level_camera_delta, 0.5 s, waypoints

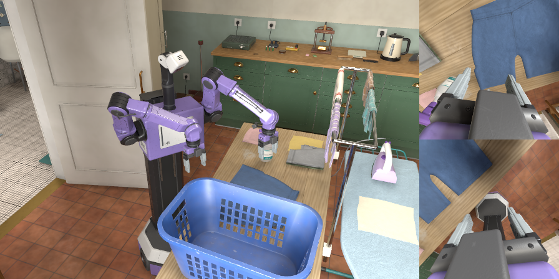R -75 1016 1386, 5 100 -5, -83 2 -56, 81. L 296 1022 1504, 5 100 -3, -83 2 -56, 81. Base. Camera 2032, 0 53 85, 100 1 0

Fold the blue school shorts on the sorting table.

R518525478487478487488 L502528373489478489488 B500500500
